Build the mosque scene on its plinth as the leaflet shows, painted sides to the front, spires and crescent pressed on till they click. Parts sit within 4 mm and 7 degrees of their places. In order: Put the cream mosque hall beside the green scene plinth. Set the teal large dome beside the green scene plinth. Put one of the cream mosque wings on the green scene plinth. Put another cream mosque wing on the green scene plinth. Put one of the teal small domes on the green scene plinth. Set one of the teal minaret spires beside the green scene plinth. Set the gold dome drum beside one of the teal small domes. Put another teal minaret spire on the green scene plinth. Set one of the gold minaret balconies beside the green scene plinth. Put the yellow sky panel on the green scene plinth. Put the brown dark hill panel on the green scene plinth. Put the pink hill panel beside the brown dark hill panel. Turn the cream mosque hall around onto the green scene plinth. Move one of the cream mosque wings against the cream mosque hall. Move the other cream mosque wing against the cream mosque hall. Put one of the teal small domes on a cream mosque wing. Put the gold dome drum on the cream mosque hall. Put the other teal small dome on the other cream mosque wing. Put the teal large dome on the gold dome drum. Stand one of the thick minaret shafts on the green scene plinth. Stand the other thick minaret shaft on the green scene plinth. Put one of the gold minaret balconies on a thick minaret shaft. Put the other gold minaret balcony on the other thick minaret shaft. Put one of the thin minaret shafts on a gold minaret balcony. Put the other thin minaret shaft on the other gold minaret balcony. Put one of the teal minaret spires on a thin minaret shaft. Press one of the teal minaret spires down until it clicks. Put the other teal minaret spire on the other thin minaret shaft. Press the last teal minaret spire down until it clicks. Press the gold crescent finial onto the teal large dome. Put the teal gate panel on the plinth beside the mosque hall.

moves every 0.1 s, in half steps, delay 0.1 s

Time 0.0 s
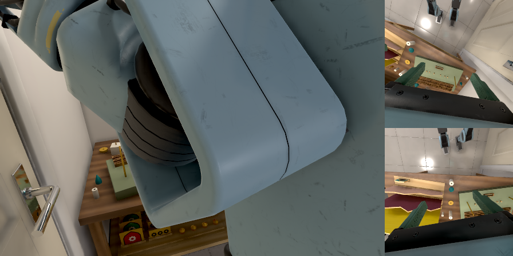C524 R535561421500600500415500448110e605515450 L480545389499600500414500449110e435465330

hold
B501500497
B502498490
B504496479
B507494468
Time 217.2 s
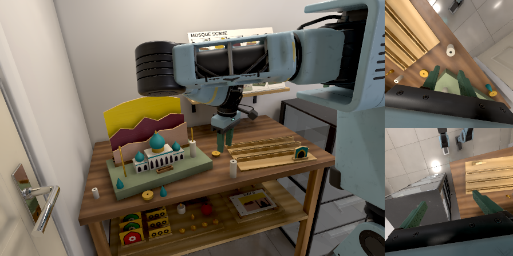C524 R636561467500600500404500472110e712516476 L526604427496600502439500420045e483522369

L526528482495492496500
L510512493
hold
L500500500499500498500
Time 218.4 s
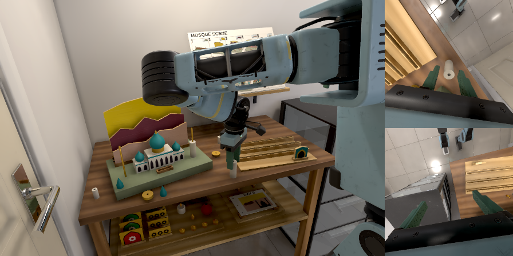C524 R636561467500600500404500472110e712516476 L530617424499600500444500417045e484527373

hold
L500502500
L500500500500500500460
L500500500500500500460
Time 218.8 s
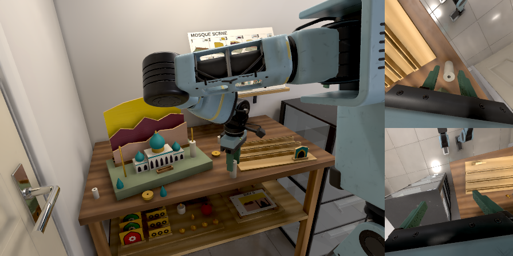C524 R636561467500600500404500472110e712516476 L530617424499600500444500417045e484527373

L500500500500500500460
hold
L500500500
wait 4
L484476499500498500500
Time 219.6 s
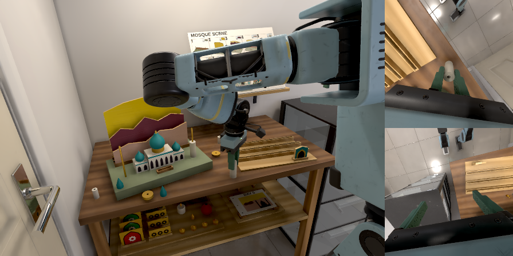C524 R636561467500600500404500472110e712516476 L530617424499600500444500417023e484527373

L463454499500496500500
L437448497499494498500
L415452493499494498500
L401454493500492500500
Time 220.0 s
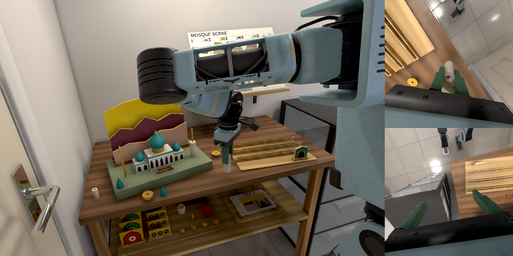C524 R636561467500600500404500472110e712516476 L523610424500600500446500416023e483523365

L400456494500492500500
L401458496500492500500
L400458494498492501500
L400456494499492503500
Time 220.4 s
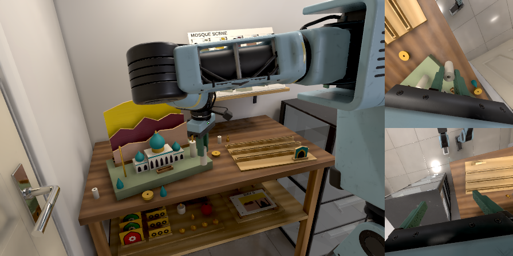C524 R636561467500600500404500472110e712516476 L498599422500600500452500412023e484519349

L400456494501492502500
L400458494500492500500
L400458494500492500500
L401458496500492500500
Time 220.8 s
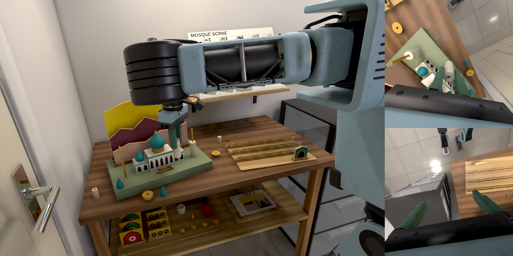C524 R636561467500600500404500472110e712516476 L477589421501600500457500410023e484518345

L400458494498492501500
L400456494499492503500
L401456496501494502500
L402460495500494500500
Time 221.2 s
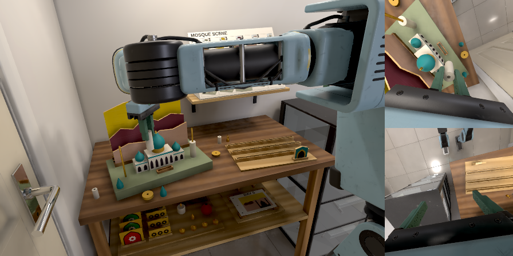C524 R636561467500600500404500472110e712516476 L455580420500600500462500407023e484517349

L410468496498492501500
L430488496499494503500e495490537
L453508497499496503500
L477508499
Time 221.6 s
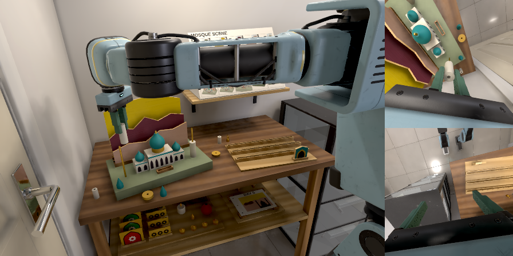C524 R636561467500600500404500472110e712516476 L439575419501600500466500406023e483516355

hold
hold
hold
hold
hold
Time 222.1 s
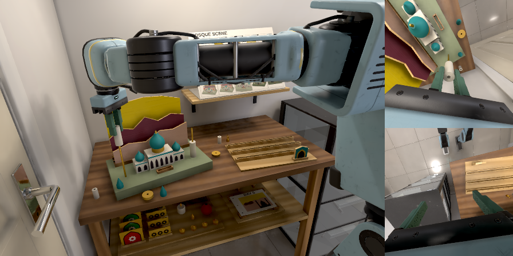C524 R636561467500600500404500472110e712516476 L436576419500600500467500406023e483516357

L501502502
hold
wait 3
L496502500
L496504500
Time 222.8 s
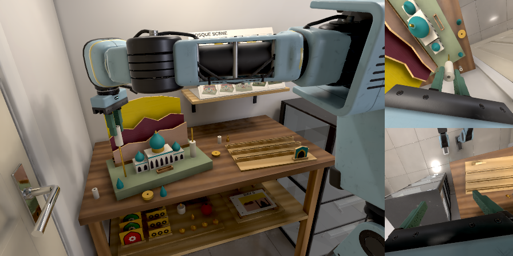C524 R636561467500600500404500472110e712516476 L436576419500600500467500406023e483516357

L497506499
L499508498
L500508500
L500508500
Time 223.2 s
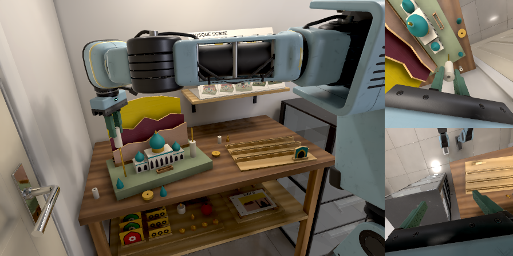C524 R636561467500600500404500472110e712516476 L435578419500600500467500406023e483516357

L500508500
L500508500
L500506500
L500504500
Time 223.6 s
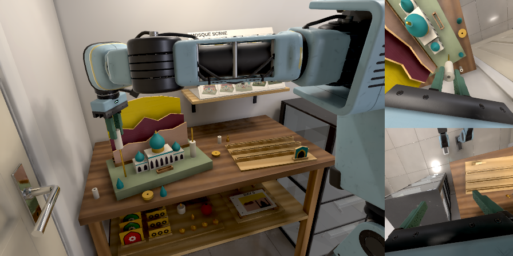C524 R636561467500600500404500472110e712516476 L435579419500600500467500406023e483516358

hold
hold
hold
L499540498
L499580498
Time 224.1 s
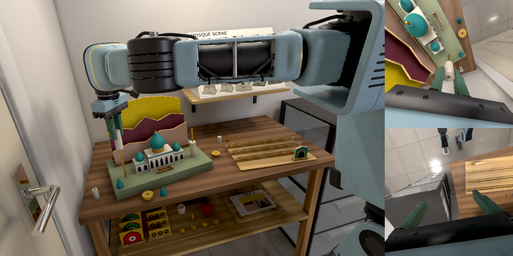C524 R636561467500600500404500472110e712515476 L436582419500600500467500406023e483517358

L499600498
L499598498
L499582498
L499562498
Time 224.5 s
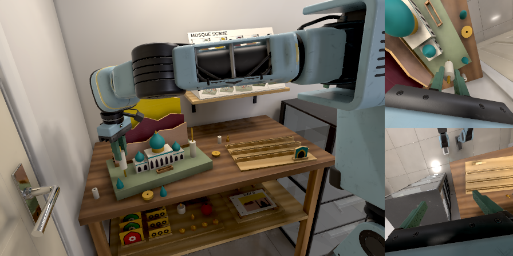C524 R636561467500600500404500472110e712516476 L436603419501600500467500406023e483522363

L499536498
L497518499
L497506499
L499502498
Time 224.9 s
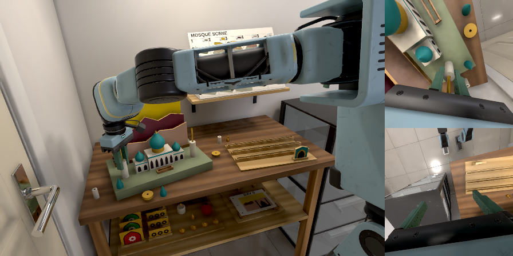C524 R636561467500600500404500472110e712516476 L436608419500600500467500406023e483523365

hold
hold
L499500498500500500512
hold
hold
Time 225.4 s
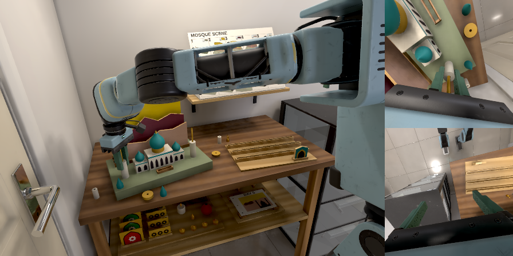C524 R636561467500600500404500472110e712516476 L436608419500600500467500406030e483523365

hold
L501494502
L501470502
L500442500
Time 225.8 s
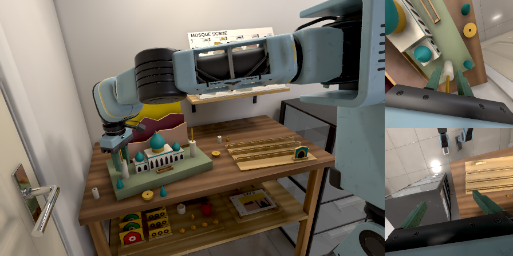C524 R636561467500600500404500472110e712516476 L436608419500600500467500406035e483523365

L500418500
L500404500
L504398498500506500500
L510402493500512500500
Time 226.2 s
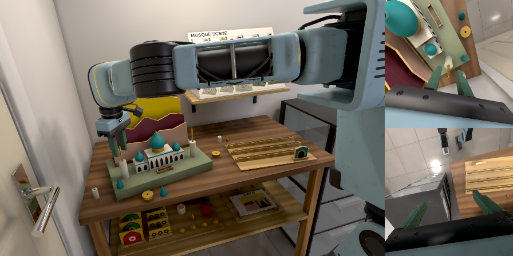C524 R636561467500600500404500472110e712516476 L435588419500600500467500406035e483518357

L533426476500518500500
L553462459499522498500
L554518453499524498500
L548566459500524500500
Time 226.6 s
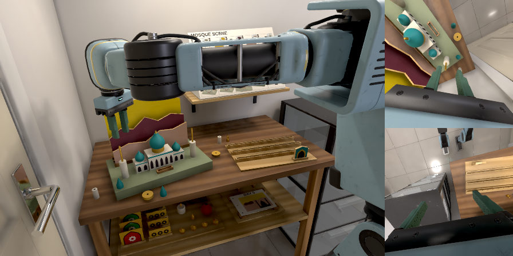C524 R636561467500600500404500472110e712516476 L443576412500600501454500411035e484517344

L540592468500522500500
L531598477501522497500
L526600480501522497500
L523600479500522500519
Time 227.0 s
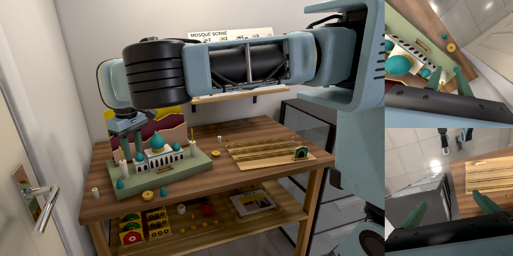C524 R636561467500600500404500472110e712516476 L451595406500600500439501421035e486518340

L522596482500522500500
L519588485500522500500
L516572487502518499500
L512552489503512501500
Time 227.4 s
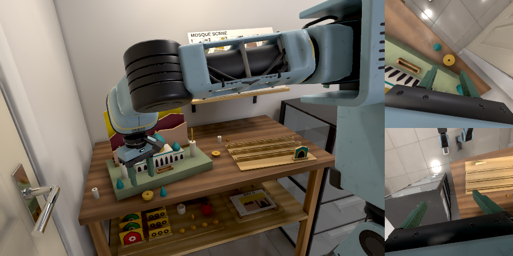C524 R636561467500600500404500472110e712516476 L455614403500600500428500430054e485519342

L505528493501506502500
hold
L500500500
hold
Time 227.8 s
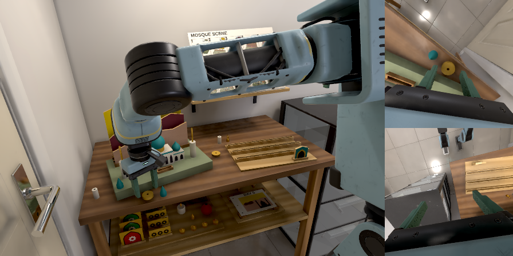C524 R636561467500600500404500472110e712516476 L457621401500600501424500435054e485520344

hold
hold
hold
L498498501
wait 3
L501514502
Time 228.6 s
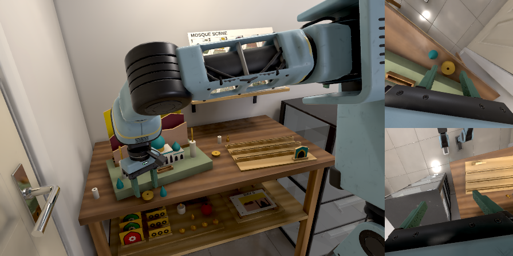C524 R636561467500600500404500472110e712516476 L457621401500600501424500435054e485520344

L504526503
L503528501498500501500
L500522500
L500516500
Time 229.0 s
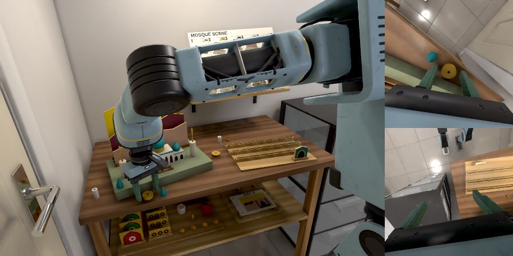C524 R636561467500600500404500472110e712516476 L457626402500600500424500434054e484522347

L500510500
hold
hold
L500500500500500500460
L500500500500500500460
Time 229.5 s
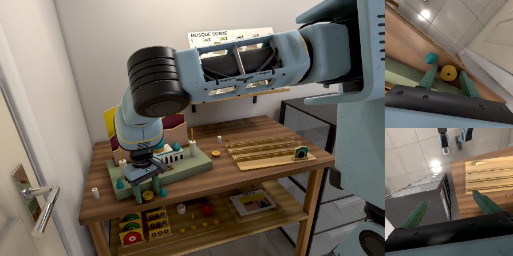C524 R636561467500600500404500472110e712516476 L457627402500600500424500435054e484522348

L500500500500500500460
L500500500500500500460
hold
hold
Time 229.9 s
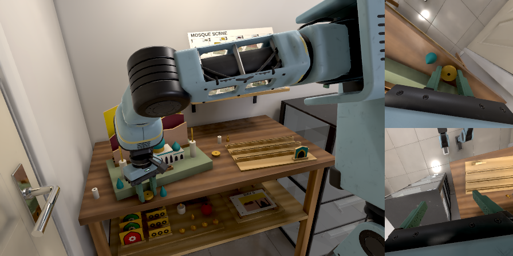C524 R636561467500600500404500472110e712516476 L457627402500600500424500435035e484522348

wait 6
L498476501500494500500
L496448505500488500500
L488426511500484500500
L482416514500480500500
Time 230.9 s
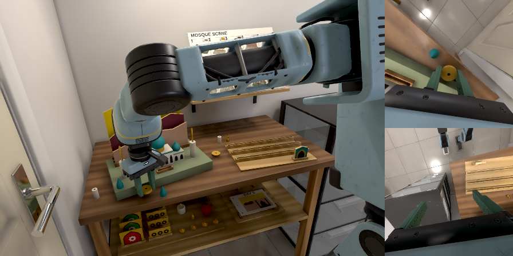C524 R636561467500600500404500472110e712516476 L456620402499600500428500430035e484521345

L478412518499476498500
L476410519499476498500
L474410520500476500500
L473412521500476500500
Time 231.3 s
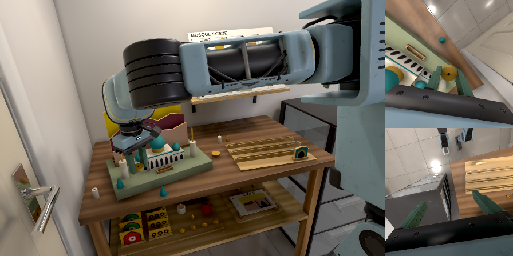C524 R636561467500600500404500472110e712516476 L451600406500600500441500419035e485518342

L468416526500476500500
L461426534500476500500
L452452541500478500500
L446482544500480500500
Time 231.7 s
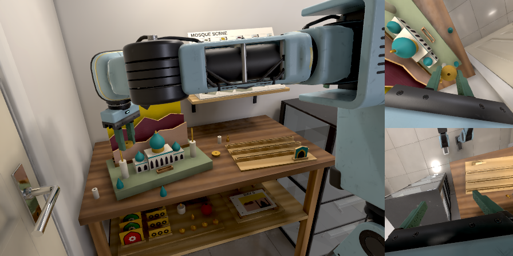C524 R636561467500600500404500472110e712516476 L442582413500600501459501409035e484517348

L457510534498484501500
L474524520499490503500
L489520508501494502500
hold
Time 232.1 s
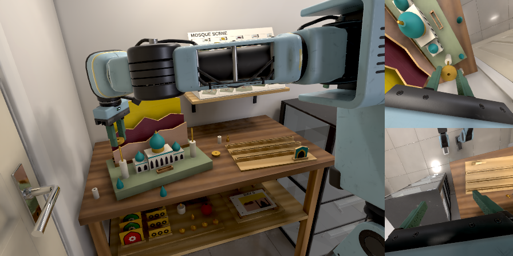C524 R636561467500600500404500472110e712516476 L436585419500600500467500405035e483519357

hold
hold
hold
L500504500
L500508500
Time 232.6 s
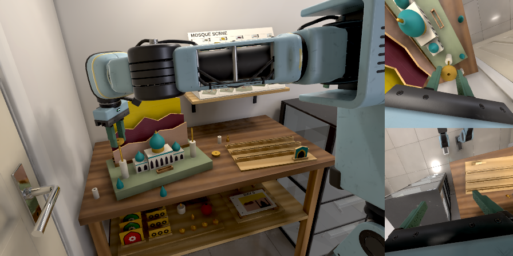C524 R636561467500600500404500472110e712516476 L436586419500600501468500405035e483519357

L500510500
L500510500
L500508500
L500508500
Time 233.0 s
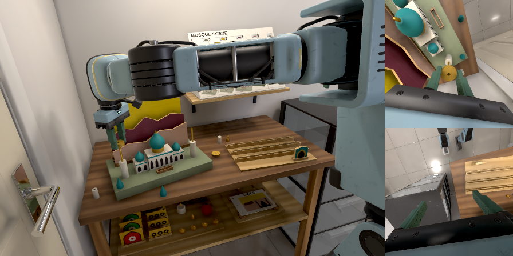C524 R636561467500600500404500472110e712516476 L436588419500600500468500405035e483520358

L500508500
L500508500
L500506500
L499506498
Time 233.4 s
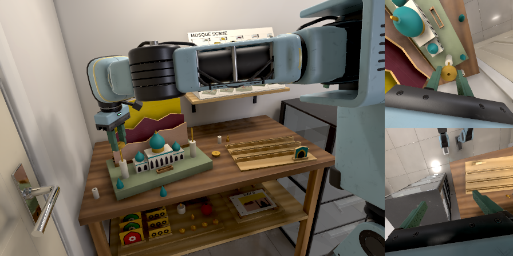C524 R636561467500600500404500472110e712516476 L436589419500600501468500405035e483520358

hold
hold
hold
L500528500
L499552498e498508517
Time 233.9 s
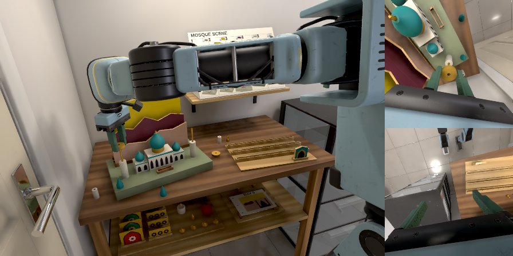C524 R636561467500600500404500472110e712516476 L436590419500600501468501405035e483520358

L499556498e499506516
L499544498
L499528498
L499516498
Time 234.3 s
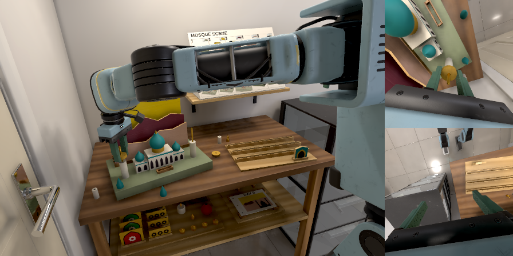C524 R636561467500600500404500472110e712516476 L436601419500600501468501405035e483522361

hold
hold
hold
L499502498500500500512
hold
